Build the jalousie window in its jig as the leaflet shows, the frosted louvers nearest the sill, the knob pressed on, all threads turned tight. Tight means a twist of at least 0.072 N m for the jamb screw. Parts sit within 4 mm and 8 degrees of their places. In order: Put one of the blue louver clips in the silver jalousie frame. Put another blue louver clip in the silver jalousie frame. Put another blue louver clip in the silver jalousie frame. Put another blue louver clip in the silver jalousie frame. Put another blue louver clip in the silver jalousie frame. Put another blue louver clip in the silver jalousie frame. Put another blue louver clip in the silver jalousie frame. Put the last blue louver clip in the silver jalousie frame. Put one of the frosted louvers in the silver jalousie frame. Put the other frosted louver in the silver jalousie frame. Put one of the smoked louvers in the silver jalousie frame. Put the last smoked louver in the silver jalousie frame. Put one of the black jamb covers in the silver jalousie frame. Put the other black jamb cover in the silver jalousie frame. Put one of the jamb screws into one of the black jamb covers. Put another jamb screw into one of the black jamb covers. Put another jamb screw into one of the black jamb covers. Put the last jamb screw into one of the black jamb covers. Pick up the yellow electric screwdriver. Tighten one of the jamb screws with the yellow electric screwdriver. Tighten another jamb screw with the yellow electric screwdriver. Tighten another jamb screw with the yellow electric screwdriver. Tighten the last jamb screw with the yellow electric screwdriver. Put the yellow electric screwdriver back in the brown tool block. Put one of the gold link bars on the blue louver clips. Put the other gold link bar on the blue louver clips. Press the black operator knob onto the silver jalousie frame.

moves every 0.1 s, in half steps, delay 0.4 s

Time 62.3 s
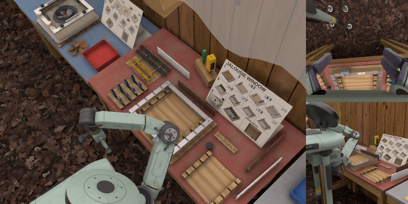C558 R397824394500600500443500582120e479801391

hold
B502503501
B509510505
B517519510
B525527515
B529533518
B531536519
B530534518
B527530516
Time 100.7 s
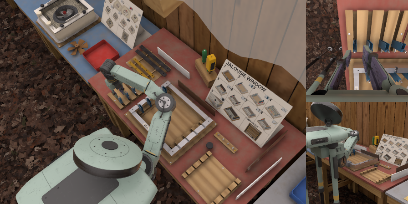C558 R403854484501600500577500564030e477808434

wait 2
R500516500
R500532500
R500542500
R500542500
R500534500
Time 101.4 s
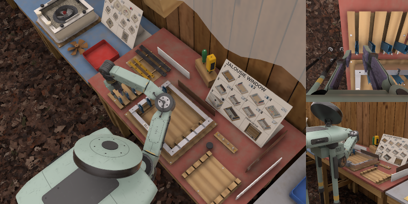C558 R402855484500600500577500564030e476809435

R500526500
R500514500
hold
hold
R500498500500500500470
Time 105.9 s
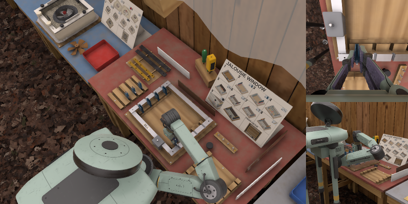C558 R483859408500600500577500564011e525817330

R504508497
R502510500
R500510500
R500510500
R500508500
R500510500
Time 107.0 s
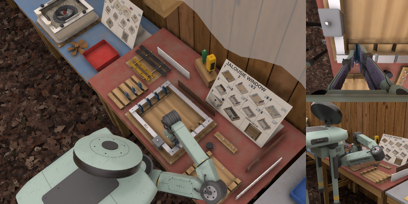C558 R484863408500600500577500564011e525819329

hold
hold
R500502500500500500519
hold
hold
hold
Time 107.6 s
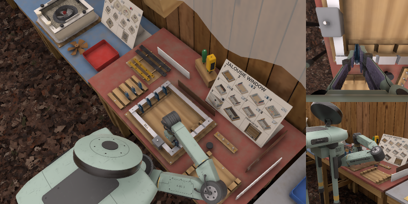C558 R484864408500600500577500564011e525819329

hold
hold
hold
hold
R500472500
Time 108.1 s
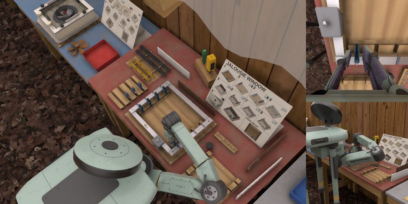C558 R484865408500600500577500564030e525820329

R496444503
R486420514
R476414528
R458424551
R442446568
R432474580e499460618
R429496585e507492639
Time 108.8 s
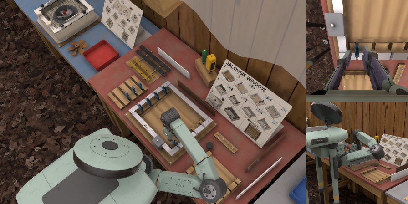C558 R482852410500600501577499564030e524811334

R429508585e501504640
R427510587e491512643
R425512585e479508631
R429512585e470516627
R427512587e461512618
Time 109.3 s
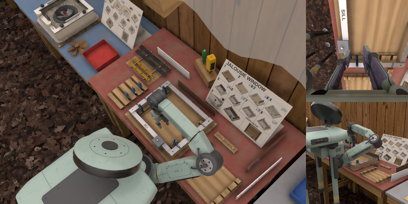C558 R466843429500600500577500564030e523801366

R427514587e450504605
R427512585e446518606
R427512585e442522603
R429514587e435512588
R429512585
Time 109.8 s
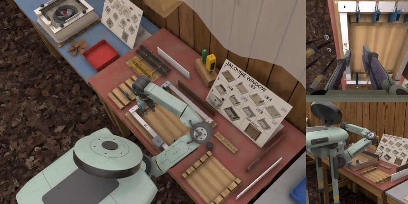C558 R446845452500600499577500564030e513803399

R427512585
R427514587
R434520580
R444524568
R461526547
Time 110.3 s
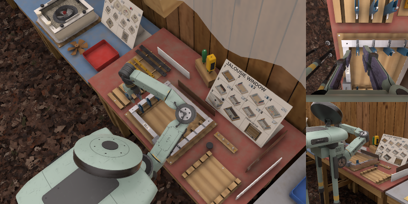C558 R429848472500600499577500564030e499806419

R476528528
R492518513
hold
R500500500
hold
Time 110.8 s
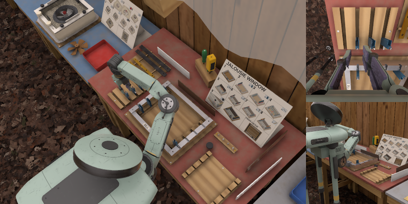C558 R413853491500600499577500564030e480809433

R500504500
R500516500
R500530500
R500540500
R502542500
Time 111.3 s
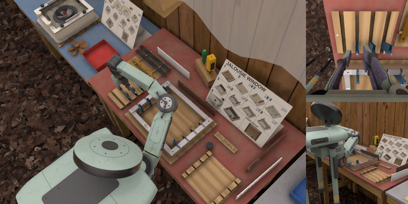C558 R412855493500600500577500564030e479810434

R502536500
R500526500
R500514500
hold
hold
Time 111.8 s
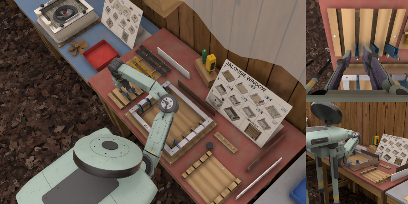C558 R412864492500600500577500564030e481814435

R500500500500500500470
hold
hold
hold
hold
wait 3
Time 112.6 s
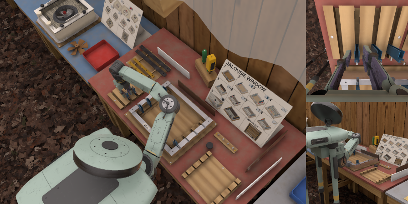C558 R412866492500600500577500564030e481815435

hold
hold
hold
hold
hold
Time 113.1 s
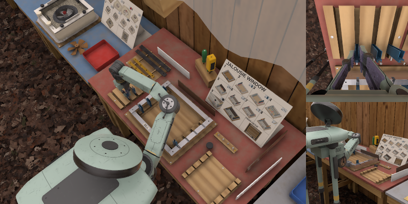C558 R412866492500600500577500564011e481815435

hold
R500474500
R500444500
R509416492
R521406480
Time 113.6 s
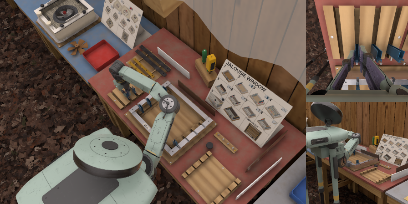C558 R412866492500600500577500564011e481815435

R541414463
R558436448
R575458437
R582478430
R585492425
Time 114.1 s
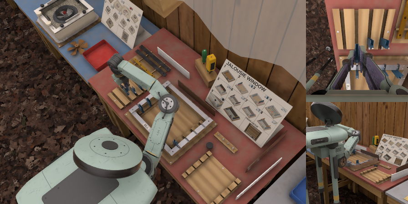C558 R416846488500600501577500564011e483806430

R583498426
R583498428e574516429
R585498425
R583500426
R583500426
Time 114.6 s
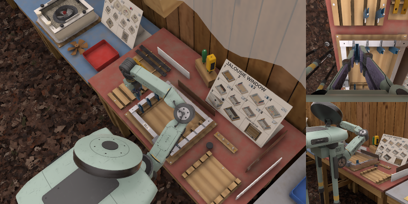C558 R437840470500600501577499564011e503803412

R583498428
R585498427
R585498425e537508391
R583500426e528502384
R583504426e516498376
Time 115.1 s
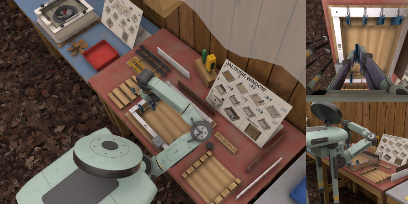C558 R458839452500600501577499564011e518807394

R581514428e511508381
R578532431e503514382
R569552438e501524394
R553568451e493516406
R533572466e493518434
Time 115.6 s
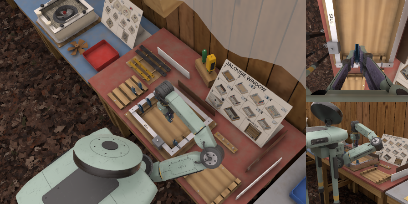C558 R480840432500600501577499564011e527810365

R521562478e499526460
R511542490e503524481
R504520497e501510494
R500506498
R500500500
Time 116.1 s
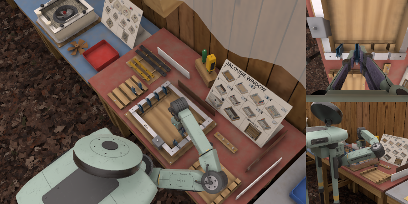C558 R495856419500600500577500564011e527817337

hold
hold
R502502498
R503504495
R501506496
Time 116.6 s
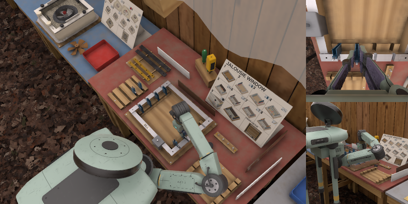C558 R495859418500600500577500564011e527818336

R500510498
R500512500
R500512500
R500510500
R500510500
R500512500
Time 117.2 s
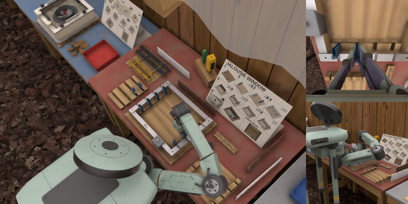C558 R495861418500600500577500564011e527819335

R500512500
R500508500
hold
hold
R500502500500498500519
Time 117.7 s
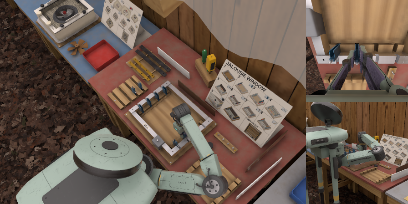C558 R495864418500600500577500564011e527821335

hold
hold
hold
hold
hold
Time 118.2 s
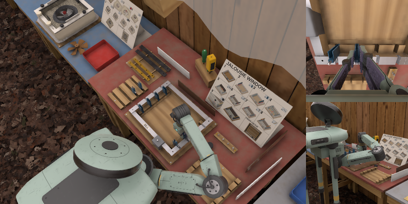C558 R495865418500600500576500565016e528821335

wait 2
R500472502
R499444504
R488420514
R474412527
R455424550
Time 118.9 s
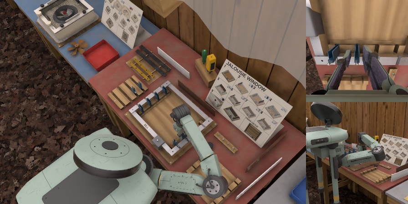C558 R495865418500600500576500565030e528821335

R440446567
R430476578
R428496583e491474609
R425506585e493494621
R425512585e490510625
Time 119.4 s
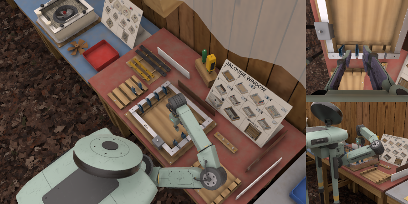C558 R489844426500600500576500565030e525806349

R424512583e484516622
R425512585e470506612
R426512583e460498602
R428512583e459518606
R425512585e453522607
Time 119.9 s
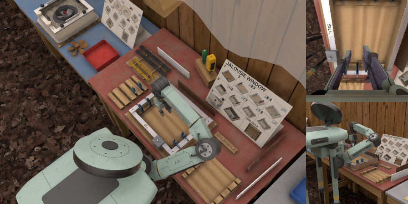C558 R471843445500600499576500565030e522803374

R425514585
R426512583
R426512583
R427514585502502502500
R427516585
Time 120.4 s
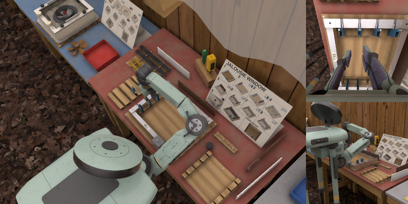C558 R451846468500600499576500565030e511806404

R433518576
R440522567
R459526549
R477528530
R492520513502500500500
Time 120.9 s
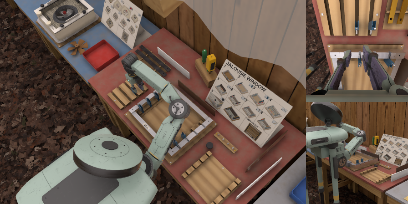C558 R429850492500600499577501564030e487808429

hold
R500500500
hold
R500502500
R500516500
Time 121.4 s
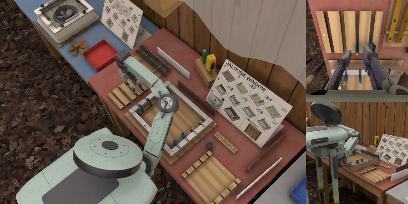C558 R421855501500600500577500564030e480811434

R500530500
R502540502
R500542502
R500536500
R500526498
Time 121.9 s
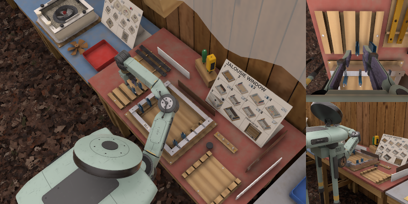C558 R421858501500600500577500564030e481812434

R500512500
R500504500
hold
R500500500500500500470
R500500500
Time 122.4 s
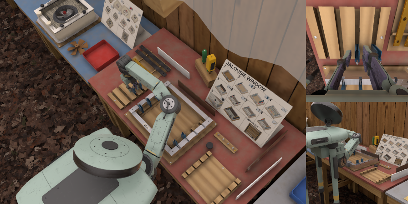C558 R421866501500600500577500564030e482815435

hold
hold
hold
hold
hold
hold
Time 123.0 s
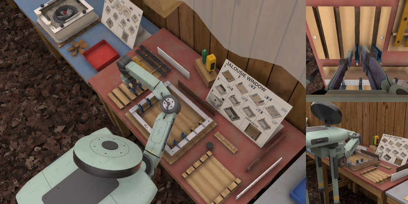C558 R421866501500600500577500564019e482815435

hold
hold
R500474500
R502444500
R507418493
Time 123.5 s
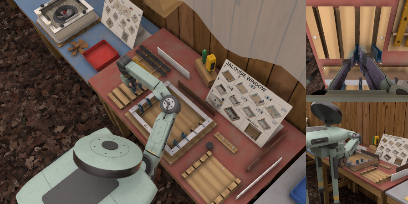C558 R421866501500600500577500564011e482815435

R516404485
R536408470
R553426455
R570454442
R582476434
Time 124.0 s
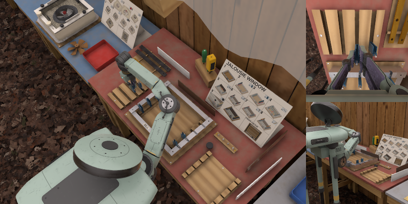C558 R423853500500600500577500564011e481808432

R587494427
R585502427
R584504430
R588504429
R585504427
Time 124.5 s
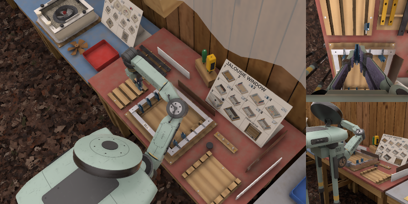C558 R440839486500600501577499564011e498802417

R583506428e558522420
R587506427e555528416
R587504427
R587504427
R586506429
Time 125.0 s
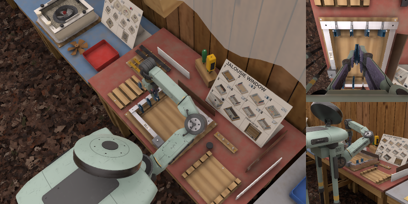C558 R460839469500600501577500564011e513804399

R586508429e521504395
R584514430e515502392
R580528430e509508395
R574546435e504514398
R560562448e505528418
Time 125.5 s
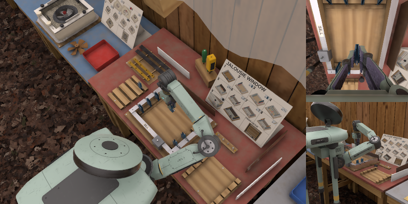C558 R485840447500600501577500564011e527811369

R543566463
R525558478
R512540488e498508476
R503520495e495492485
hold
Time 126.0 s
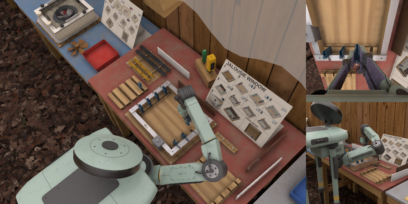C558 R503850432500600500577500564011e528814349

R500500500
hold
hold
R502500498
R504504497
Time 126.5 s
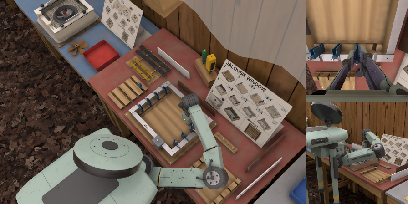C558 R507859429500600500577500564011e528818343

R502508498
R500510500
R500510500498500500500
R500512500
R500512500
R500512500
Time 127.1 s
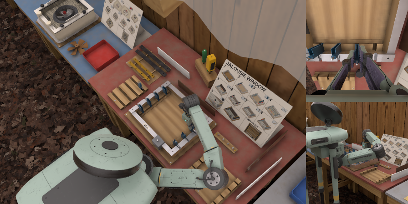C558 R507861428500600500577500564011e529818342

R500512500
R500510500
R500506500
hold
hold
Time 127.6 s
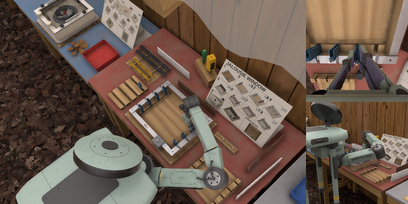C558 R507863428500600499577501564011e529819343

hold
R500500500500500500519
hold
hold
hold
hold
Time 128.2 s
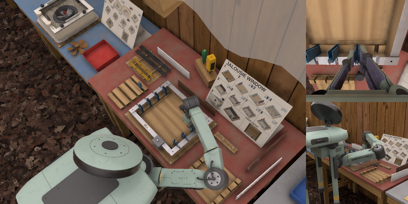C558 R507865428500600499577501564012e529820343

hold
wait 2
R498474500
R496446503
R486420514
R476412528
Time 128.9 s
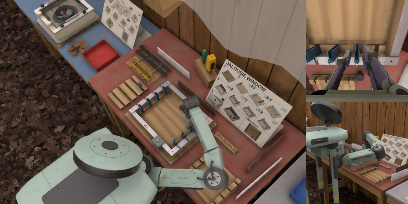C558 R507865428500600499577501564030e529820343

R457424548
R440448565
R429476576
R426496579502500500500
R424506581
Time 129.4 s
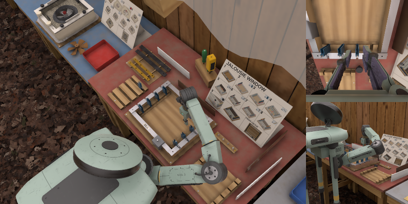C558 R502845434500600499577501564030e526809351

R426510581e487510604
R424512581e483518608
R426514581
R424510581
R426510579
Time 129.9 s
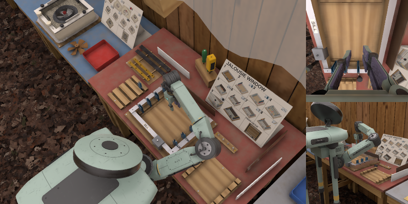C558 R484843453500600499577500564030e522802371

R424510581e453514595
R424510581e449530598
R426512581e440524593
R426512581
R426512581
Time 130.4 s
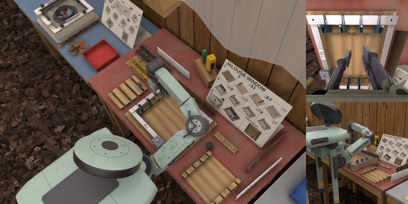C558 R462846477500600499577501564030e511804404

R424516583
R433520574
R442522564
R459524547
R476524528
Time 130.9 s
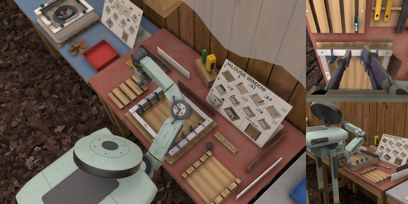C558 R441849499500600499577501564030e491809427

R492516511
hold
hold
hold
R502516502
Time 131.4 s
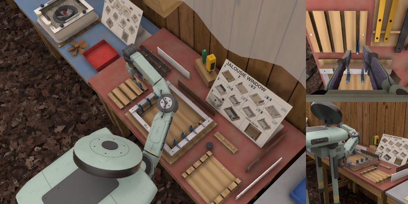C558 R431855509500600499577501564030e479812435

R502532502
R502542500
R500542500
R500536500
R500526500
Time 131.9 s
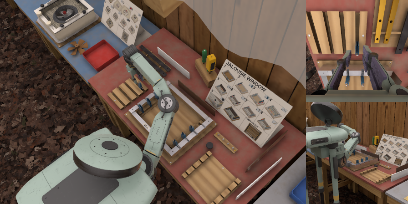C558 R431858509500600500577500564030e480814435

R500512500
R500504500
hold
R500500500500500500470
hold
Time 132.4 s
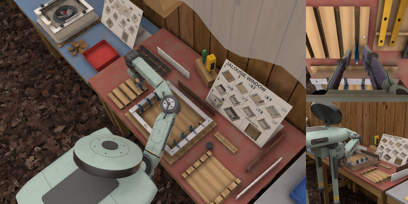C558 R432866509500600500577500564030e482817436

hold
hold
hold
hold
hold
hold
